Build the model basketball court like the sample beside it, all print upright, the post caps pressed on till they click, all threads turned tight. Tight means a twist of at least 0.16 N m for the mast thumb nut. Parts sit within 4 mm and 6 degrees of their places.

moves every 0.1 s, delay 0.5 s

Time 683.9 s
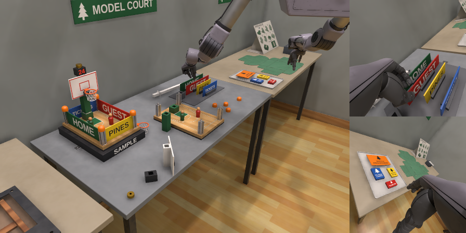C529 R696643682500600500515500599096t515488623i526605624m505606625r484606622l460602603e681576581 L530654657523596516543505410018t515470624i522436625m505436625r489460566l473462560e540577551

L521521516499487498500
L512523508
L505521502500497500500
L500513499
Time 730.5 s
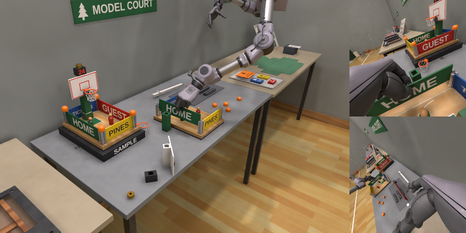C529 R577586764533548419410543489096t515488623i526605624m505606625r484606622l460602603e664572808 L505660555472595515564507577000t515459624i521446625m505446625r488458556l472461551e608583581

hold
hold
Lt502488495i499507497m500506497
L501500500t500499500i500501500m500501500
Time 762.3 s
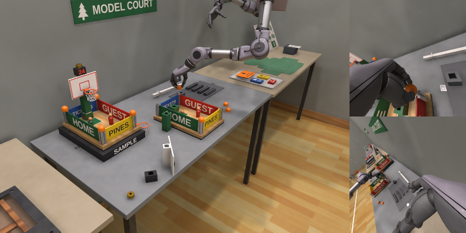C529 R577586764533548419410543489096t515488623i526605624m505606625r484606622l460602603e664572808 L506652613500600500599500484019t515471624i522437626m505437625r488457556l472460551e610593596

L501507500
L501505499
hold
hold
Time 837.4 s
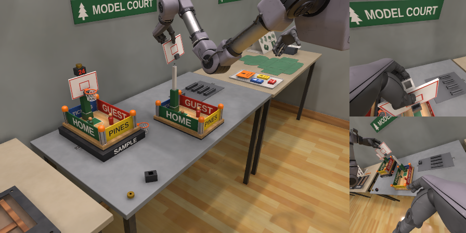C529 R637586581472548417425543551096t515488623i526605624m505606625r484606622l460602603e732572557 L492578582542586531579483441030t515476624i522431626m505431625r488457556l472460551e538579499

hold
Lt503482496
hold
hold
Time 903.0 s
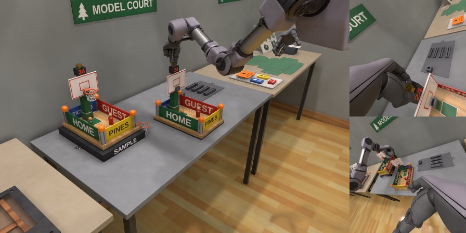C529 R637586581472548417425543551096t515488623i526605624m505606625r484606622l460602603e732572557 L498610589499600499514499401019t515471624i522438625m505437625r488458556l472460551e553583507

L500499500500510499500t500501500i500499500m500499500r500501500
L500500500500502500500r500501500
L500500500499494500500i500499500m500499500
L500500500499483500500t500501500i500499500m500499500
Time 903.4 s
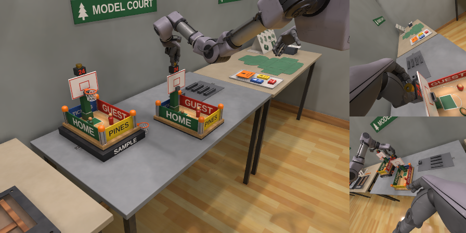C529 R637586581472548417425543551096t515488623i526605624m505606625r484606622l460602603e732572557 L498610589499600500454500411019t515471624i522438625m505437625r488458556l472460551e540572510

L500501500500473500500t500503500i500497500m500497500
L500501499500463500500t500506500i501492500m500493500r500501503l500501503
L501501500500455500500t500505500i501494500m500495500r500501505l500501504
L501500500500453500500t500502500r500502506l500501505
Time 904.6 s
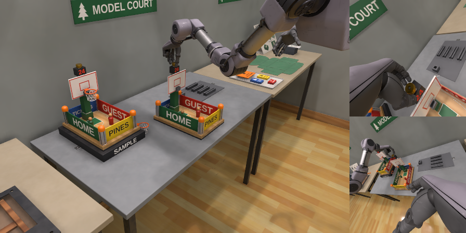C529 R637586581472548417425543551096t515488623i526605624m505606625r484606622l460602603e732572557 L498610588501600500554500416034t515478624i523429626m505429626r489460565l473462558e557584507

L500500500499453500500
L500500500499460501500
L500500500499469500500t500498500i500503500m500503500
L500499500499480500500t500495500i499506500m500506500
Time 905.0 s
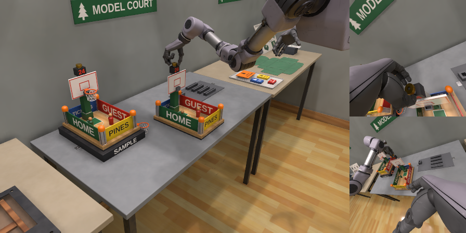C529 R637586581472548417425543551096t515488623i526605624m505606625r484606622l460602603e732572557 L498610589501600501596499471034t515478624i523429626m505429626r489460566l473462560e567581515

L499499499499489500500
L500500499t500495500i499506500m500506500
L500500500500499500500t500496500i499506500m500506500
Lt500501500i499506500m500506500
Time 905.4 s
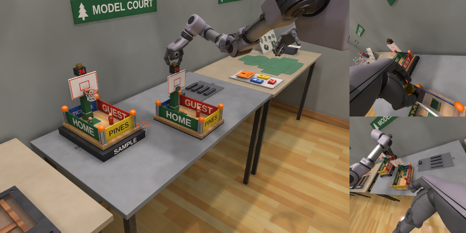C529 R637586581472548417425543551096t515488623i526605624m505606625r484606622l460602603e732572557 L498610589500600500595500532034t515478624i523429626m505429626r489460566l473462560e565569526

Lt500495499i500503499m500503499
Lt501486496i500505498m500505497r500500498l500500498
L500501500500501500500t502476493i499507497m500507496r500500497
L500500500500504500500t502477492i499509496m500509495l500500497
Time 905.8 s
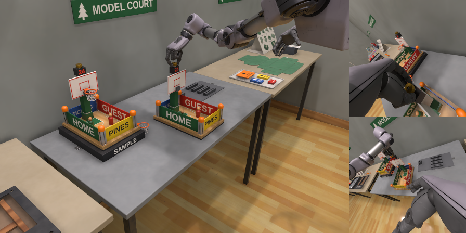C529 R637586581472548417425543551096t515488623i526605624m505606625r484606622l460602603e732572557 L498610589500600500589500546023t515473625i522435626m505435626r489460566l473462560e562562530

L500500500500510500500t502478493i499511496m500511495r500500497
L500500500500519500500m500512495r500500497l500500498
L500500500500530500500l500500498
L500500500500540500500i499511497r500500497l500500498
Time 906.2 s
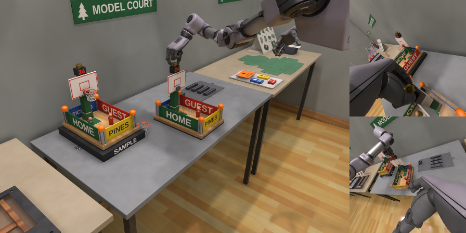C529 R637586581472548417425543551096t515488623i526605624m505606625r484606622l460602603e732572557 L498610589500600500589500546020t515473624i522437625m505437626r489460565l473462559e562562530

L500500500500546500500
L500500499500549500500r500499497l500499498
L499500499501550500500
L499500500501549500500
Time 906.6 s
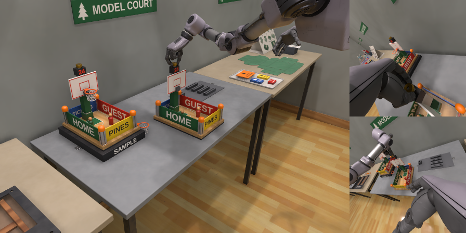C529 R637586581472548417425543551096t515488623i526605624m505606625r484606622l460602603e732572557 L498610589500600500596500527019t515471624i522438625m505437625r489460561l473462556e564567527

L499500500500549500500r500499498l500499498
L500500500500549500500
L500500500500549499500
L499500500500550499500t501479493r500499499l500499499
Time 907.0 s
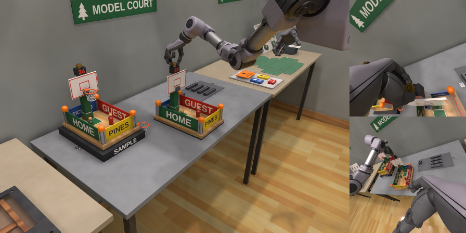C529 R637586581472548417425543551096t515488623i526605624m505606625r484606622l460602603e732572557 L498610589500600499592500461019t516471624i522438625m505437625r488459558l473462554e567580516

L499500500500549499500
L500500499500549499500
L500499499500546499500
L499499500500537499500
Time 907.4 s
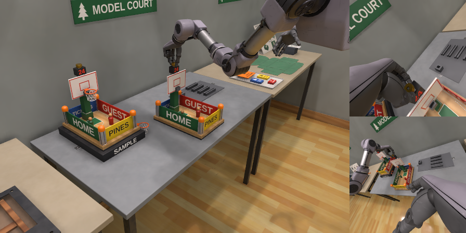C529 R637586581472548417425543551096t515488623i526605624m505606625r484606622l460602603e732572557 L498610589499600500544500410019t516471624i522438625m505437625r488458556l472461552e560584508

L499499500500528499500t500488497i500506498m500506498
L500499500500517499500t500499500i500501500m500501500
Lt500501500i500499500m500499500
L500500500499499499500
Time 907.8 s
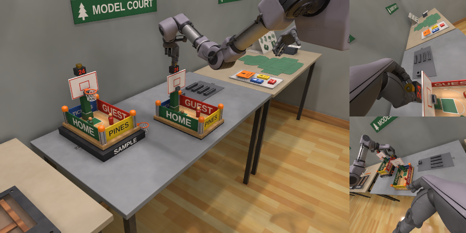C529 R637586581472548417425543551096t515488623i526605624m505606625r484606622l460602603e732572557 L498610589499600500475500403019t516471624i522438625m505437625r488457555l472460551e545577508

L500500500499491499500t500500499i500499500m500499500
L500500500500481500500t500501500i500499500m500499500
L500501499500470501500t500504500i500495500m500496500
L501501499500460500500t499506500i501492499m500493499r500502505l500502504
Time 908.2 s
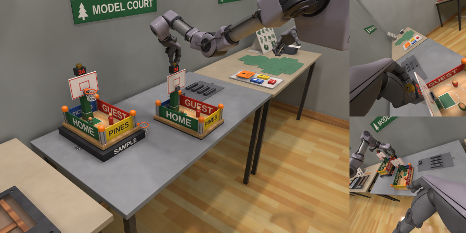C529 R637586581472548417425543551096t515488623i526605624m505606625r484606622l460602603e732572557 L498610589500600500443500418021t516473624i522437626m505437626r488457555l472460551e537567513

L501501500500454500500t499504500m500494499r500503506l500501504
L500501500500452500500t499501500i500497500m500497500r500503507l500501504
L500500501500451500500t500499500r500501506l500501505
L500500501500451500500
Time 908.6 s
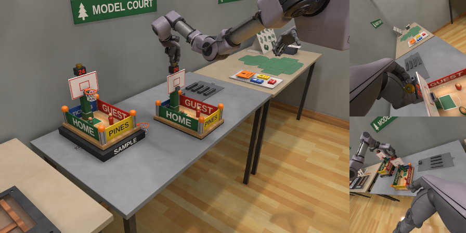C529 R637586581472548417425543551096t515488623i526605624m505606625r484606622l460602603e732572557 L498610589500600500460500408024t516474624i522435626m505435626r488457555l472460551e539570511

L500500501499452501500t500499500r500499503
L501501500499451501500
L501500501499451501500l500500501
L501501500499450500500
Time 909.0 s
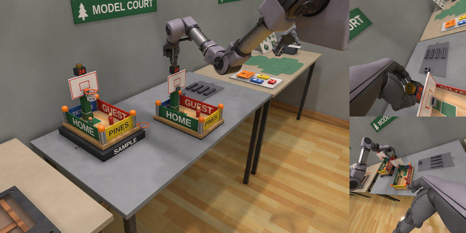C529 R637586581472548417425543551096t515488623i526605624m505606625r484606622l460602603e732572557 L498610588501600500525500403035t515479624i523428625m505429625r489461562l473461555e551582506

L500500501499452500500
L500500501499452501500
L500499501499455501500
L500500500499463500500
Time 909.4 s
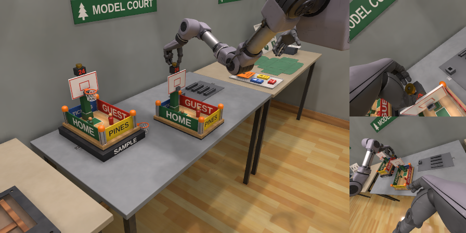C529 R637586581472548417425543551096t515488623i526605624m505606625r484606622l460602603e732572557 L498610588501600500583500444034t515477624i523429625m505429626r489460566l473462559e564583511

L500500500499473500500t500497500i500503500m500504500
L500500499499483500500t500495500i500505500m500506500
L500499499499491500500i500505500
Lt500496500i499505500m500506500
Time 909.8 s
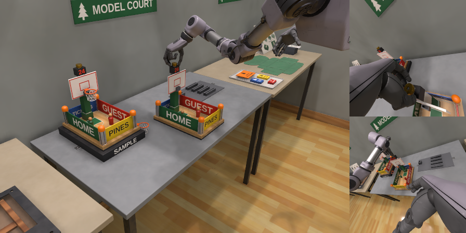C529 R637586581472548417425543551096t515488623i526605624m505606625r484606622l460602603e732572557 L498610589500600501599500511034t515477624i523429625m505429626r489460566l473462559e566575521

Lt500496500i499505500m500506500
Lt500501500i499505500m500506499
Lt500497500i500502500m500502499
Lt501488497i500504498m500505497r500500499l500500499
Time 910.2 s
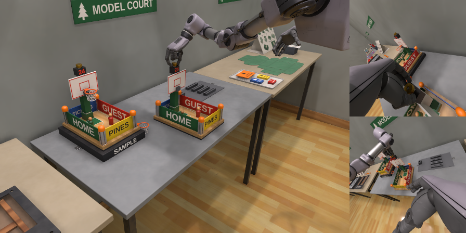C529 R637586581472548417425543551096t515488623i526605624m505606625r484606622l460602603e732572557 L498610589500600500589500545027t515474624i522432625m505433626r489460566l473462559e562563529

L500501500500503500500t502479494i499507497m500507496r500500497l500500497
L500501500500506500500t502477492i499510496m500510495
L500500500501514500500t502478493i499511497m500511496r500500497
L500500501501523500500r500500497l500500498
L500500500500534500500l500500498
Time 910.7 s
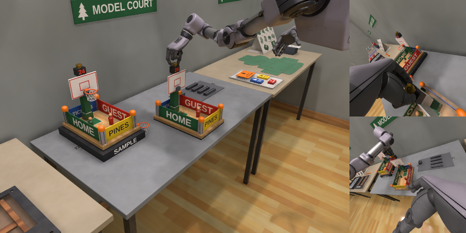C529 R637586581472548417425543551096t515488623i526605624m505606625r484606622l460602603e732572557 L498610589500600499589500546022t515475625i522437626m505438626r489460566l473462559e562562530

L500500500500543500500m500510496r500500497l500500498
L500500499500548500500r500499497l500500498
L500500499500549500500
L500500500500548500500r500499497l500499498
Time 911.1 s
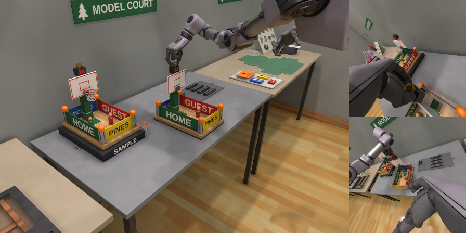C529 R637586581472548417425543551096t515488623i526605624m505606625r484606622l460602603e732572557 L498610589500600500593500537019t515471624i522436625m505438625r489460563l473462557e563566528

L499500500500549500500
L499500500500549500500
L500500500500550499500r500499499l500499498
L500500500500550499500
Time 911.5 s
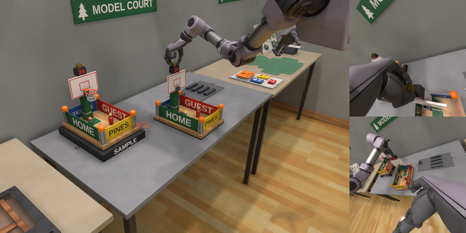C529 R637586581472548417425543551096t515488623i526605624m505606625r484606622l460602603e732572557 L498610589500600500598500479019t515471624i522436625m505438625r489460559l473462554e567578518

L499500500500549499500
L499500500500549499500
L499500500500549499500
L500500499500542499500
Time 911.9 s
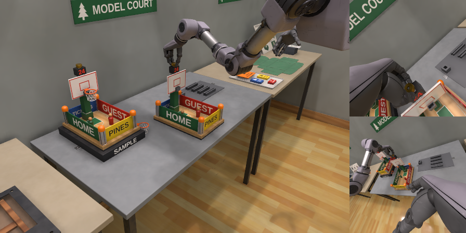C529 R637586581472548417425543551096t515488623i526605624m505606625r484606622l460602603e732572557 L498610589500600499561500421019t515471624i522436625m505438625r488459556l473461553e561584509

L500499499500534499500t501482495i499510497m500508497r500499500l500499500
L500499499500523499500t500492498i500504499m500504499
L500499500500513499500t500501500i500499500m500499500r500501500l500501500
L500500500499504499500r500501500l500501500
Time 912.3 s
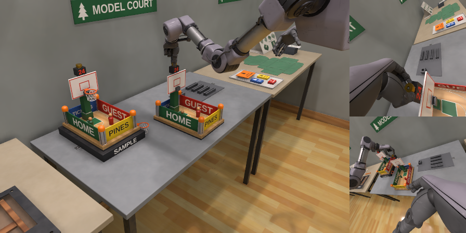C529 R637586581472548417425543551096t515488623i526605624m505606625r484606622l460602603e732572557 L498610589499600499493499400019t515471624i522436625m505438625r488458556l472460551e547579507

L500500500499496499500i500499500
L500500500500486500500t500501500i500499500m500499500
L500501500500477500500t500502500i500498500m500498500
L501501500499464500500t500506500i501494500m500493500r500500502l500500502
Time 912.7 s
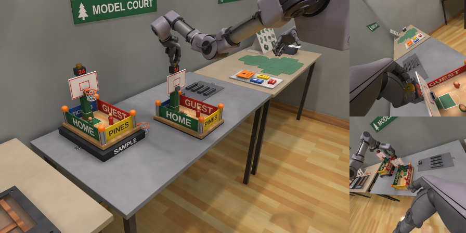C529 R637586581472548417425543551096t515488623i526605624m505606625r484606622l460602603e732572557 L498610589500600500446500416020t515472624i522436625m505438626r488457556l472460551e538568512

L501501500500455500500t500505500r500501505l500501504
L501501500500449500500t500502500i500497500r500501506l500501506
L500501500500448500500r500501505l500502505
L500500501500448501500r500501505l500501504
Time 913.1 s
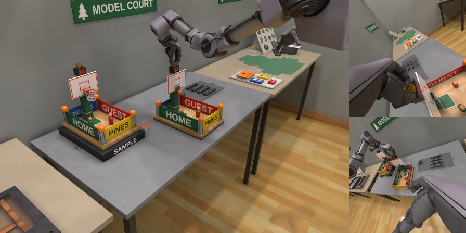C529 R637586581472548417425543551096t515488623i526605624m505606625r484606622l460602603e732572557 L498610589500600500450500414023t515474624i522434626m505436626r488458556l472461551e538568512

L501500500499448501500r500501504l500500503
L501500500499447501500l500500502
L500500501499447501500
L500500501499455501500r500500501
